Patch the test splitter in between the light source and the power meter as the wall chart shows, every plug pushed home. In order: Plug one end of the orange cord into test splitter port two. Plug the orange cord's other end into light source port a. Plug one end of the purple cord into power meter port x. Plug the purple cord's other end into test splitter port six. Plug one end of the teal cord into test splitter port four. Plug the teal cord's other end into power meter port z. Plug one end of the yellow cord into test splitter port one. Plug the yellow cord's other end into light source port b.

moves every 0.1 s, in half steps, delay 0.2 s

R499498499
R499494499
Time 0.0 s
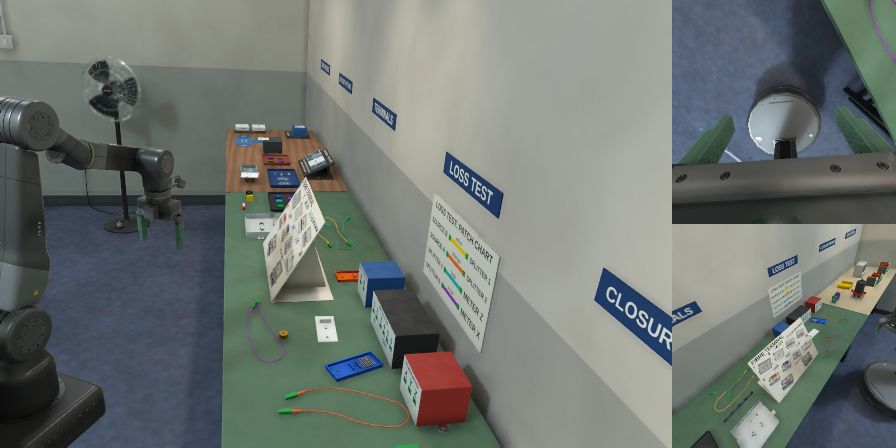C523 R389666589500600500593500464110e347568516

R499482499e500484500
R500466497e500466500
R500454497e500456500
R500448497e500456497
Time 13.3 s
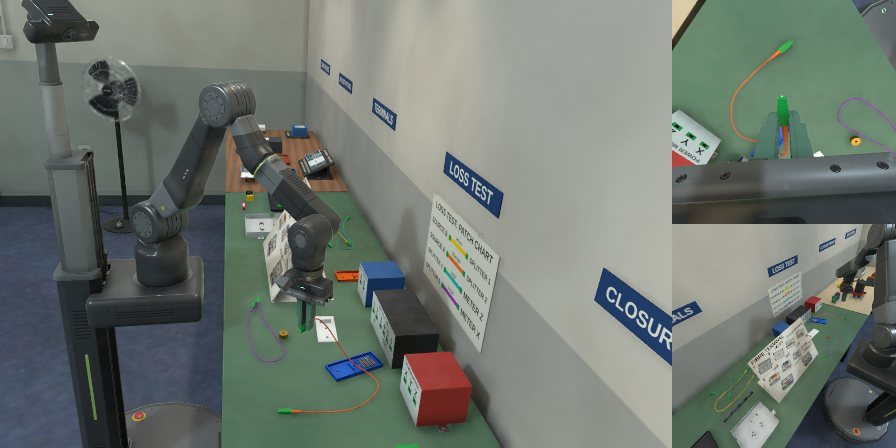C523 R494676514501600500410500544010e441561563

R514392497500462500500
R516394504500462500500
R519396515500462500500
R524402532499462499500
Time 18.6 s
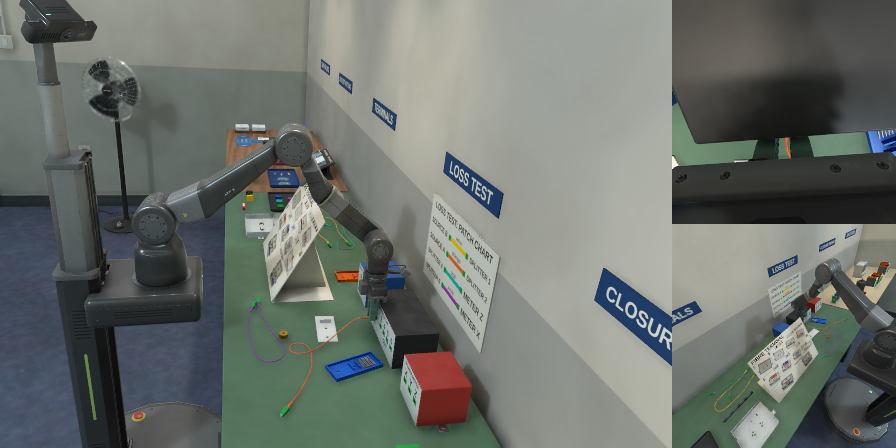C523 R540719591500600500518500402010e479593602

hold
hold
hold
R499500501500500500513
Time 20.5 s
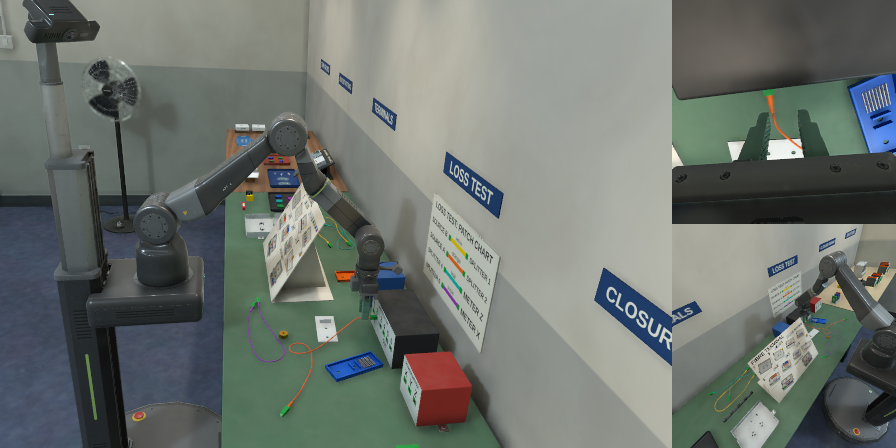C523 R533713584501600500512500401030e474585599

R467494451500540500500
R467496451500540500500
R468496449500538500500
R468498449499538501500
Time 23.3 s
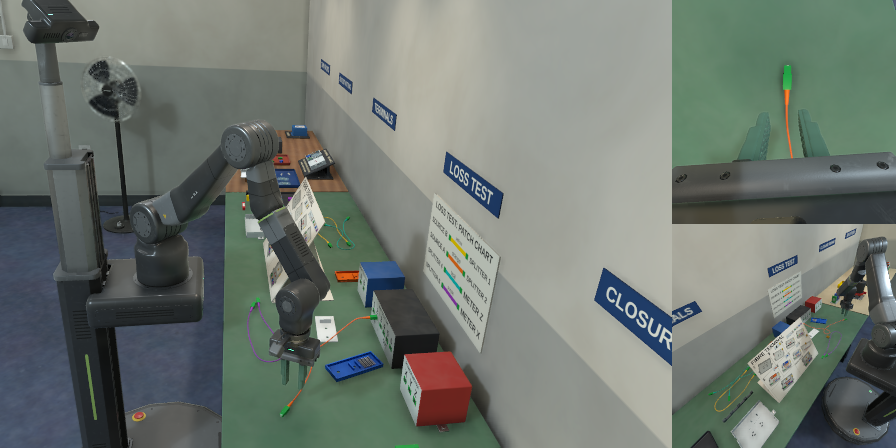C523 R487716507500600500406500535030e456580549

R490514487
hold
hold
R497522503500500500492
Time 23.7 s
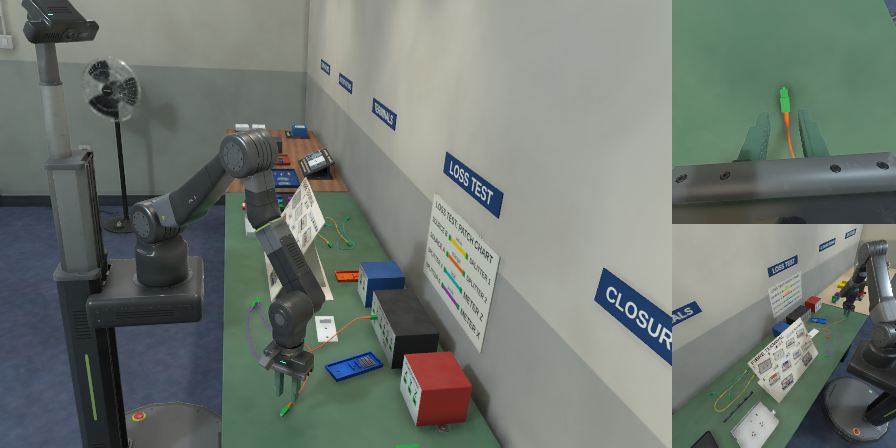C523 R485720502500600500410500543030e456584544

R497544503
R497548503
R497534503
R497520503
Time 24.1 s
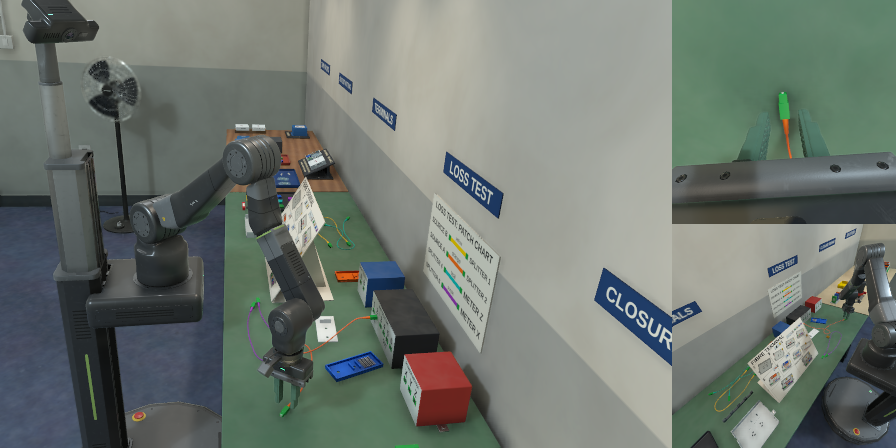C523 R485726503500600500410500543030e458587542

R497508503
R499502501
hold
R497498500500500500478
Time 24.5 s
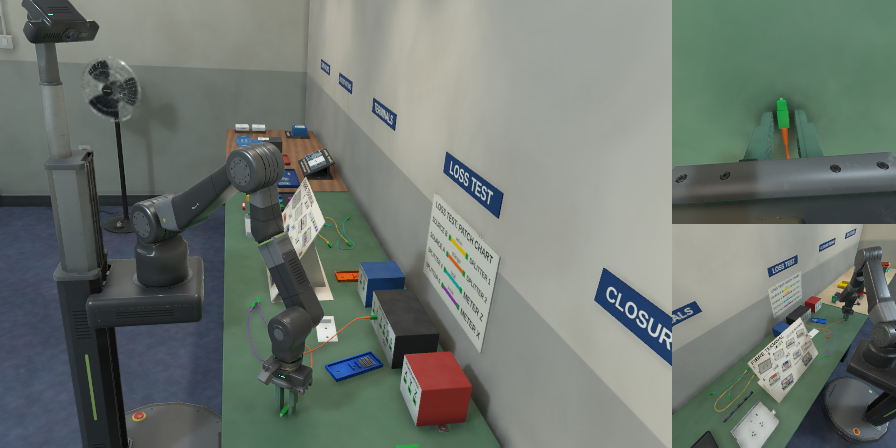C523 R485731503500600500410500543022e460591541

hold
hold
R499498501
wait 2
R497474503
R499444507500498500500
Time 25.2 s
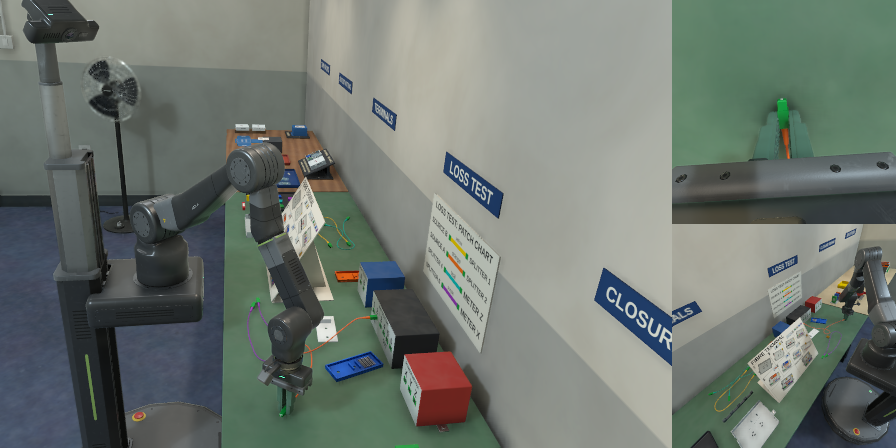C523 R485731503500600500410500543010e460591541

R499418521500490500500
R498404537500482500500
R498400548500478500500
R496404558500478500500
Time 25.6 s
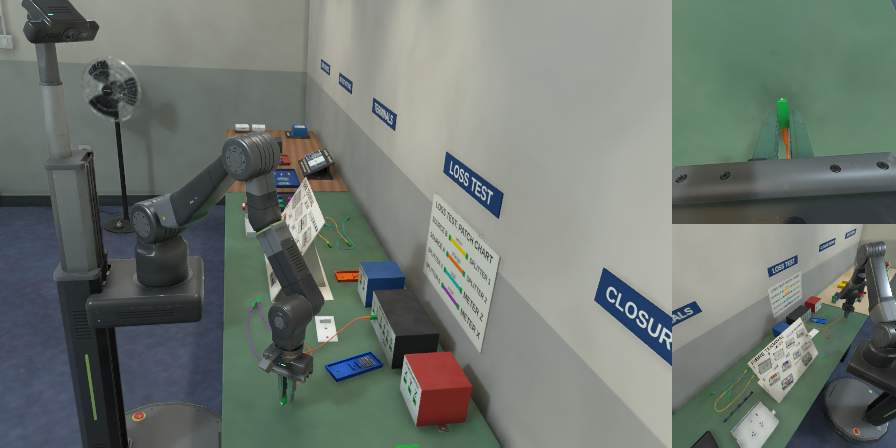C523 R485721505500600500408500540011e456583545

R498408565500478500500
R496410569500478500500
R497414572501476501500
R498416574501476501500
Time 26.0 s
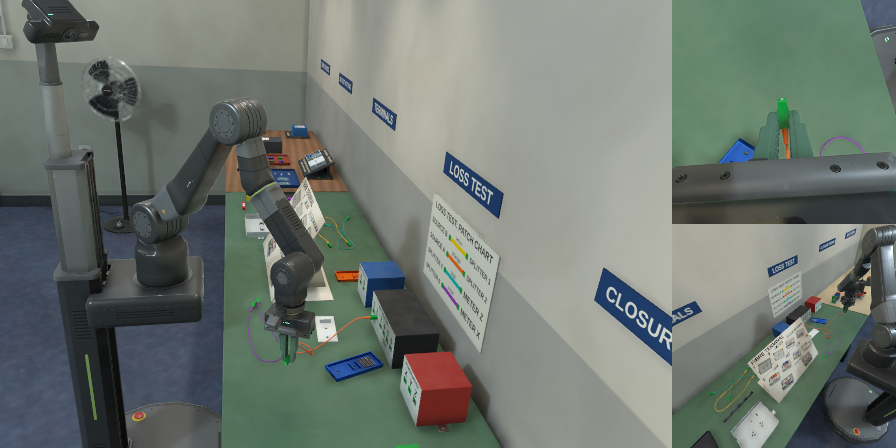C523 R485700517500600499403500524010e447567558

R498416574500478500500
R499416575500478500500
R505420578501478501500
R516428580501476501500
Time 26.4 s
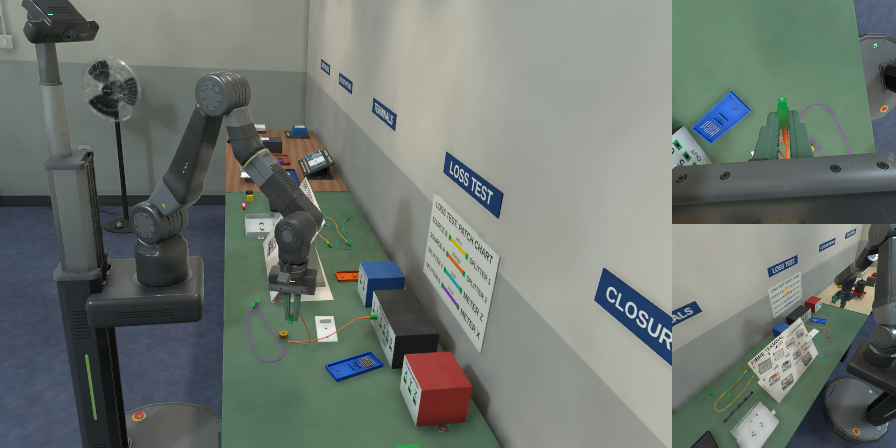C523 R484681532500600499400500507010e435555573

R528442577500474500500
R535456573501470499500
R540472567503466500500
R544484560501464501500
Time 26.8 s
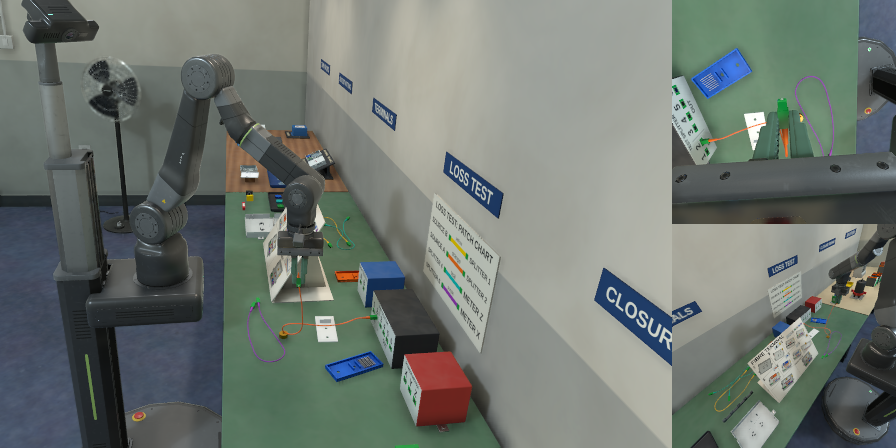C523 R488666549500600499401499489010e425548584

R549494553500462500500
R551500550501462499500
R551506548501462499500
R553510546500462500500
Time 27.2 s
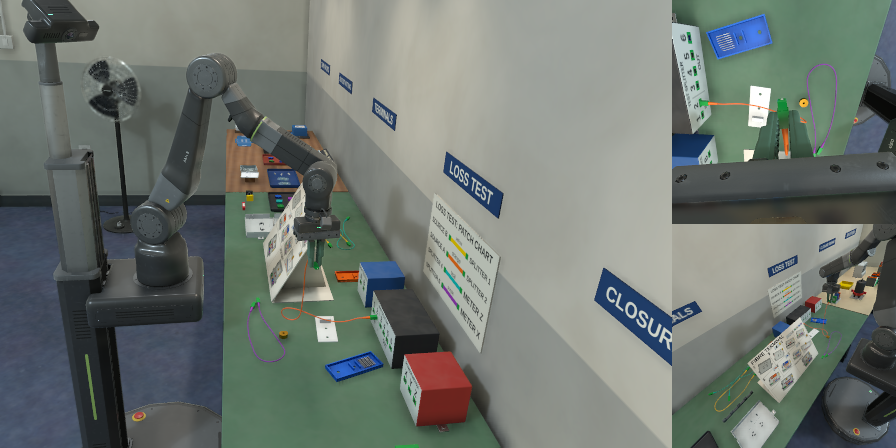C523 R498662562499600499407499462010e428549589

R553514546500462500500
R551520545500462500500
R547524546501462499500
R544528549501462499500
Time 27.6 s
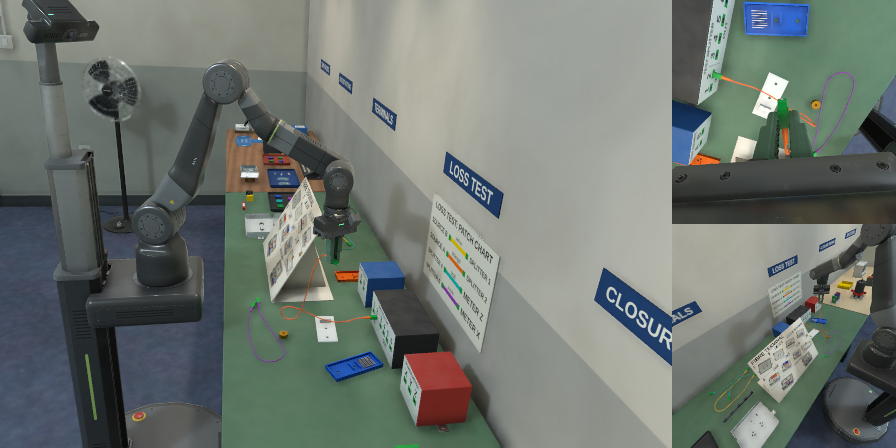C523 R510664572499600499422499438010e436553592

R542534552501462499500
R539540555500462500500
R533548558500462500500
R528556561501462499500
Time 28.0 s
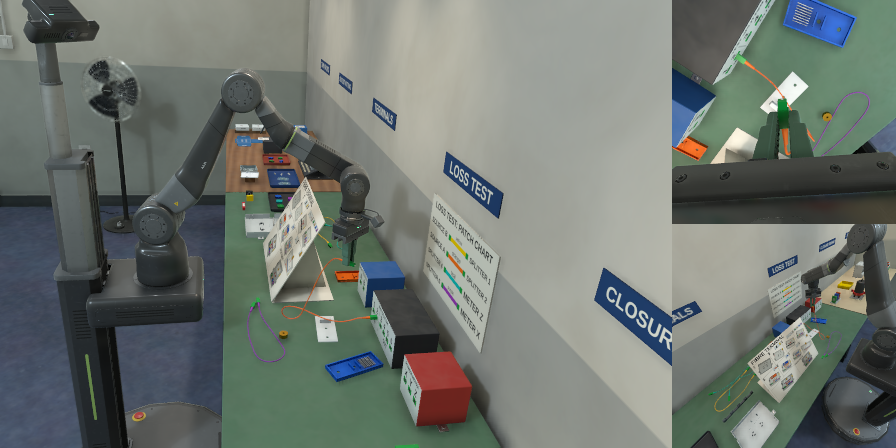C523 R520671583499600500443499418010e446559597

R519564561501462499500
R513568561499462499500
R506570559500462500500
R502570558501462499500
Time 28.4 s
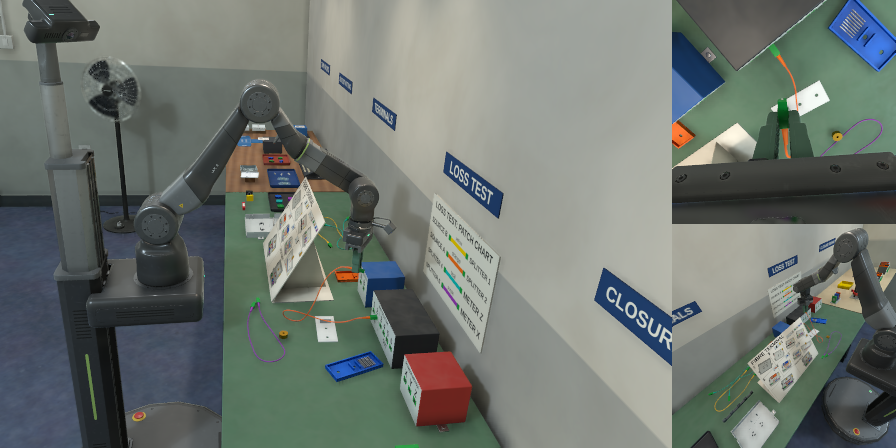C523 R527683595499600500469500405010e455566603

R499568558501462499500
R498566562500464500500
R498562568500466500500
R497558575501470499500
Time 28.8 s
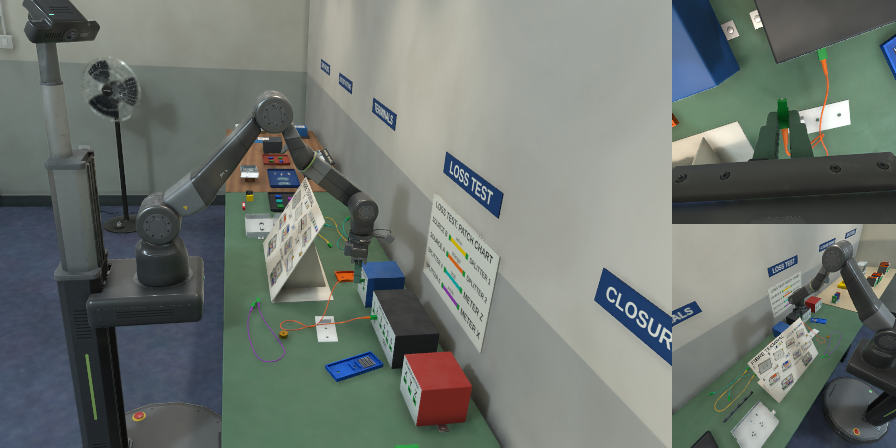C523 R528698608500600499497499400010e463574611

R491548586501482499500
R488536595
R487526593500500500500
R488520581
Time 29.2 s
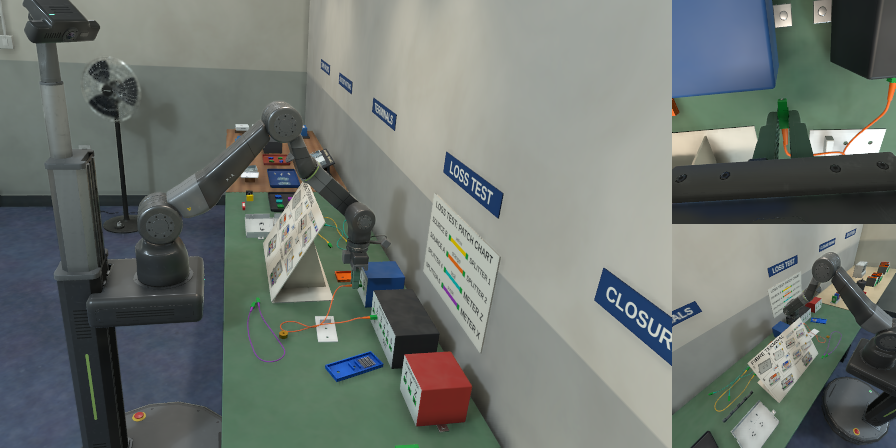C523 R528711625500600500518500402010e467582622

R491524552
R496526527
R500516508
hold
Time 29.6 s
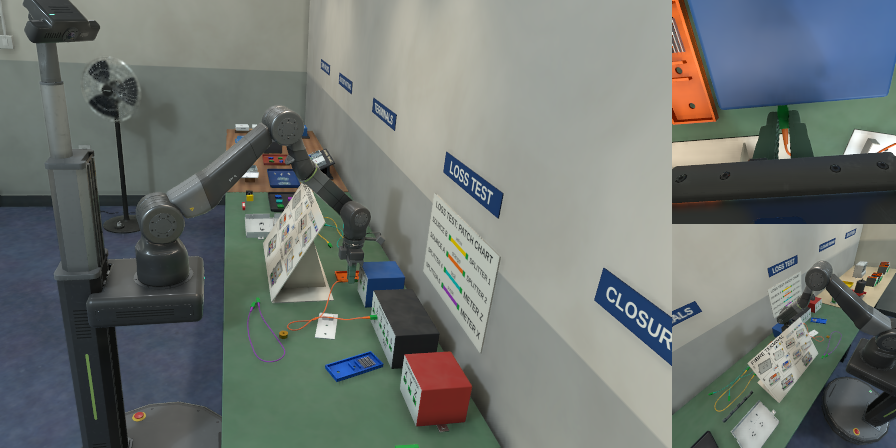C523 R526717642500600499518499402010e467587633

R497498497
hold
hold
hold
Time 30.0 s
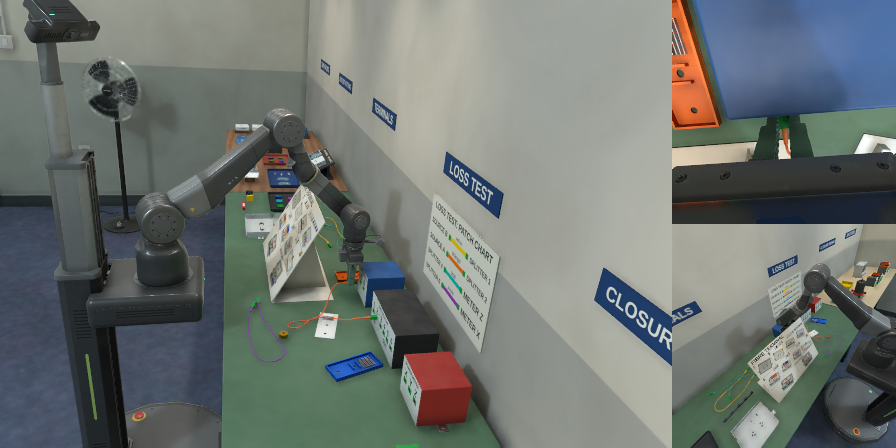C523 R526719643500600499518500402010e468589634

R500498497
hold
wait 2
R506496497
R513494498
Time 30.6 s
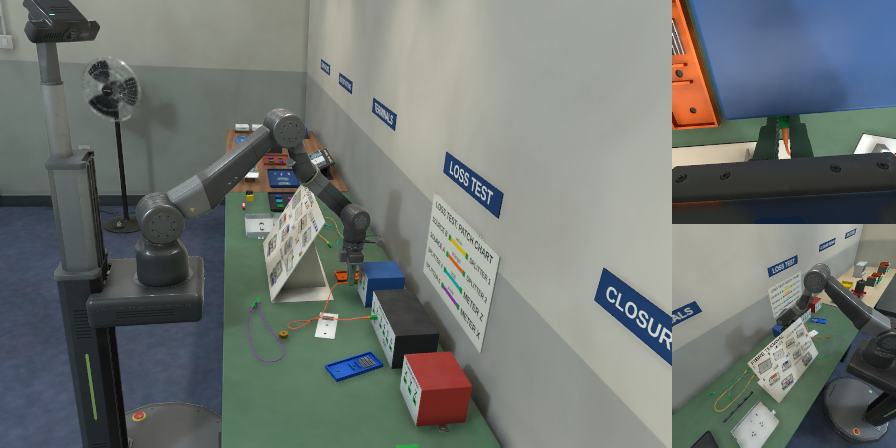C523 R526719643500600499518500402010e468589633

R513496498
R511498500
R510498501
R510500501
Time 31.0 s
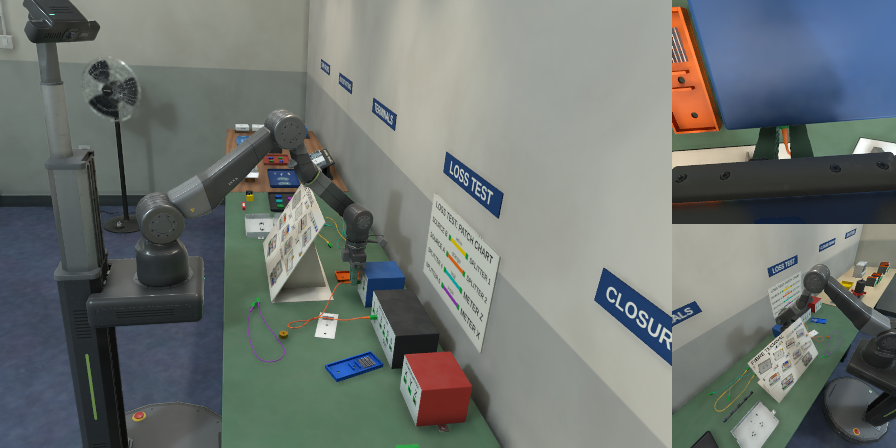C523 R528719643500600499518500402010e469590633

R517498503
R525500503
R530500504501500496500
R533500504503500491500
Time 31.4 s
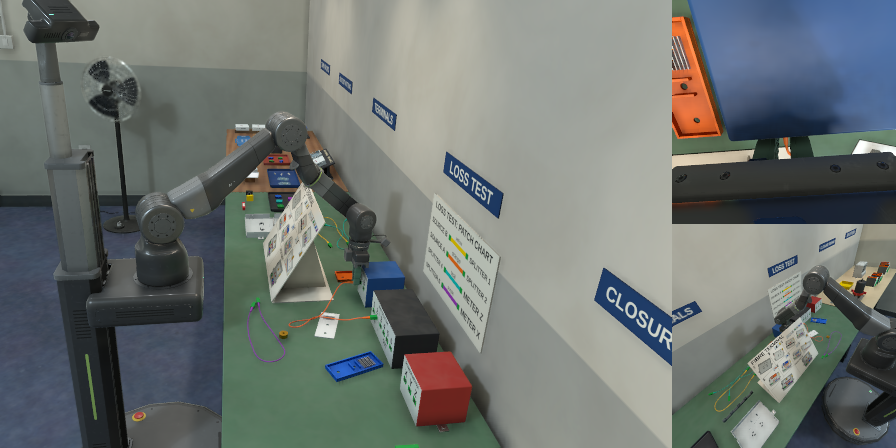C523 R531719643499600499518499402010e470591633

R534500505503500489500
R531500505
R517500503501500493500
R503500500500500497500
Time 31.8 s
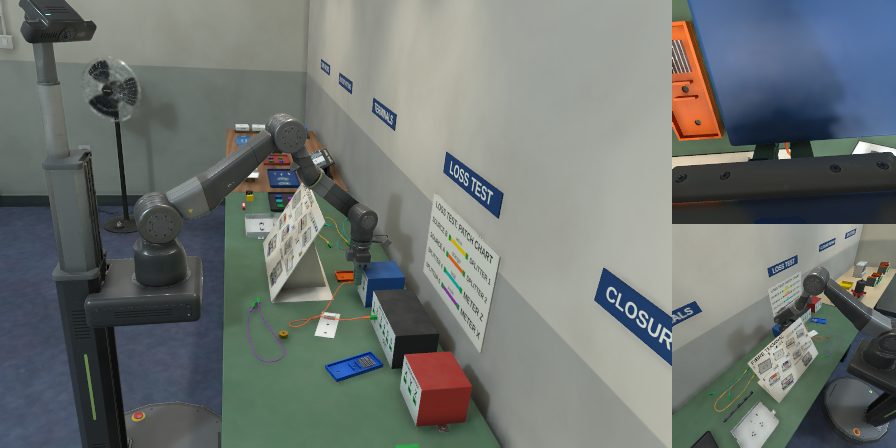C523 R531719643499600500519500402010e471593633

R499500499
R496500499
R497500497
hold
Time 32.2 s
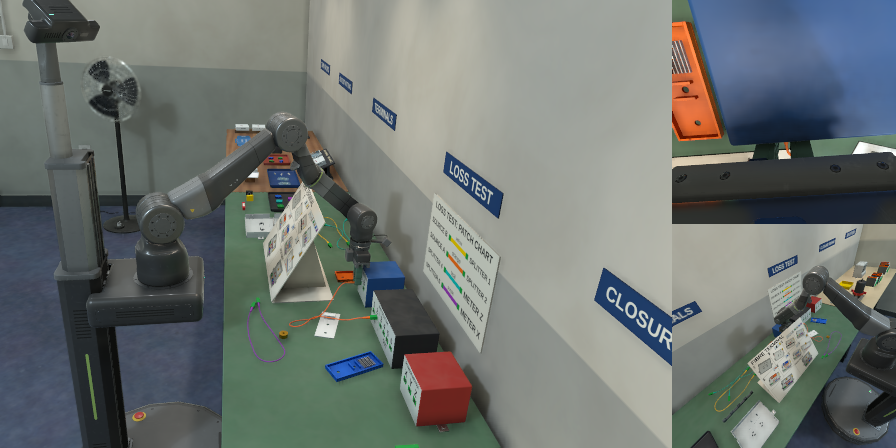C523 R531719643500600500519500402010e470592633

hold
R497498497500500500513
hold
hold
hold
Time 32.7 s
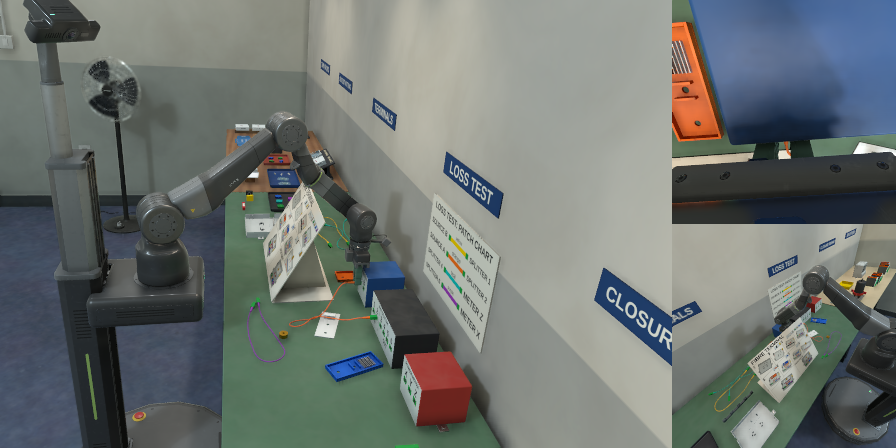C523 R531719643500600500519500402010e470591633

hold
hold
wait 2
R491478492
R483458478500500500507
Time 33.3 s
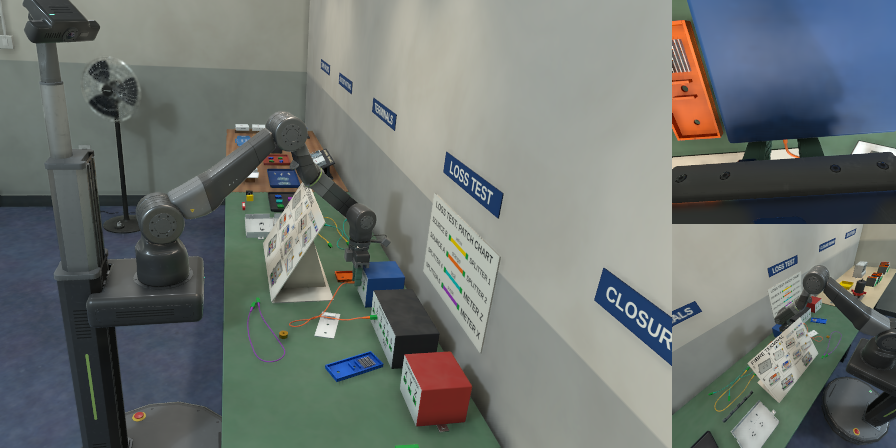C523 R531719643500600500519500402023e470591633

R488456444
R499468409
R506484391
R505494390
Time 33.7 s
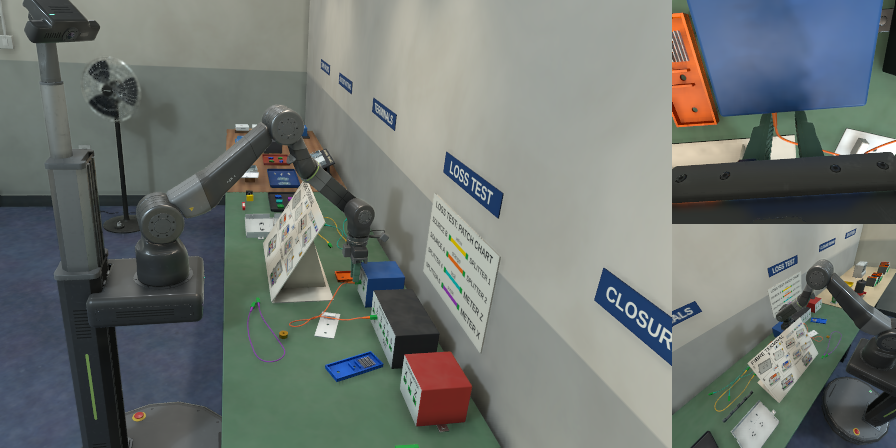C523 R529712638500600499519499402023e467585629

R486494394
R464492403500494500500
R441492423500480500500
R429490444497468500500
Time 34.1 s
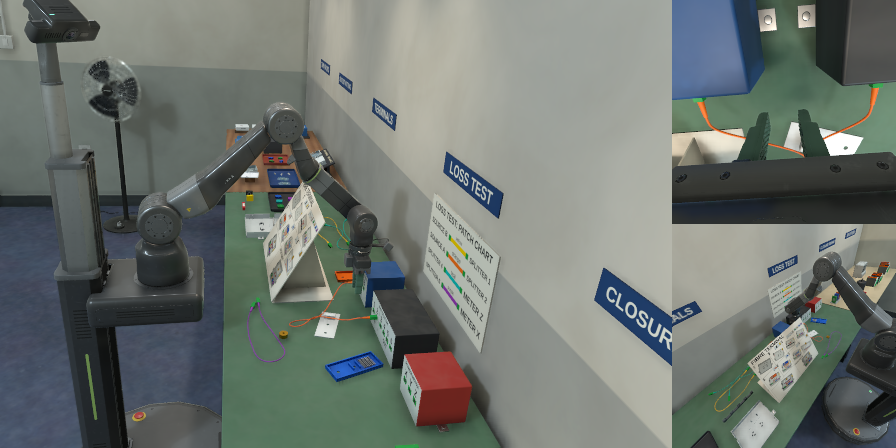C523 R529710614500600500519500402030e468581616

R418490464497464500500
R412490475500462500500
R411494485500462500500
R409498492499462501500
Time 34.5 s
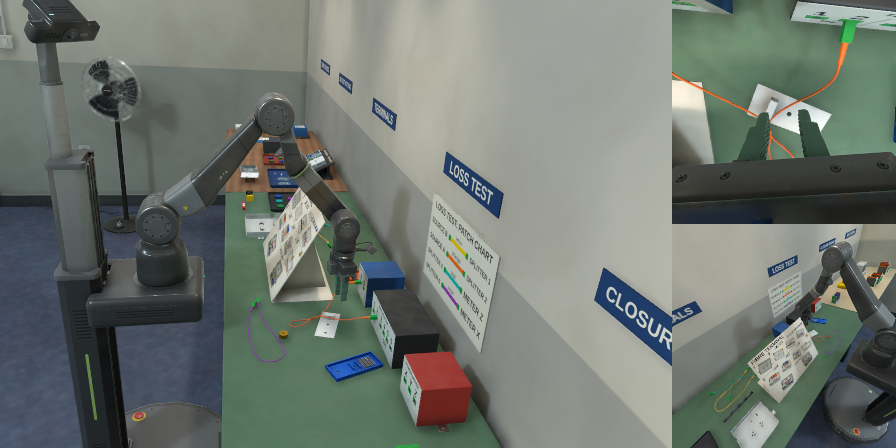C523 R514708601500600499538499408030e462573609

R411504502499462501500
R414508508500462500500
R420510514501462501500
R424512518501462501500
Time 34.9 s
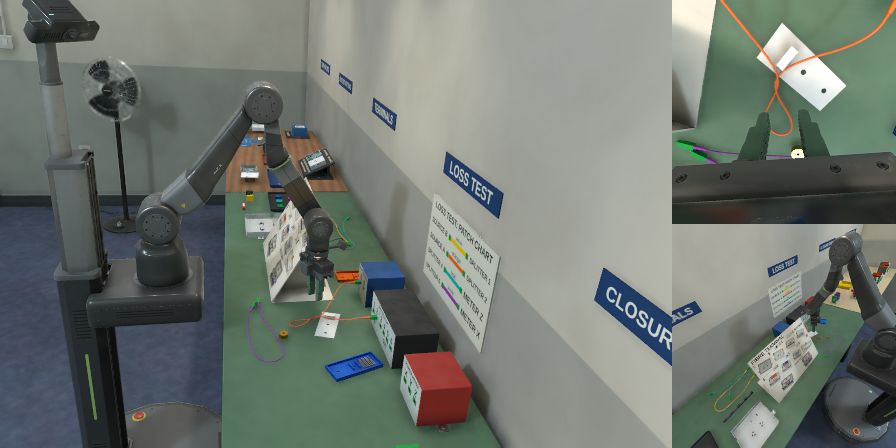C523 R495708599500600499563499422030e455566608

R427516521500462500500
R427516523500462500500
R428518525499462501500
R430520526500462500500
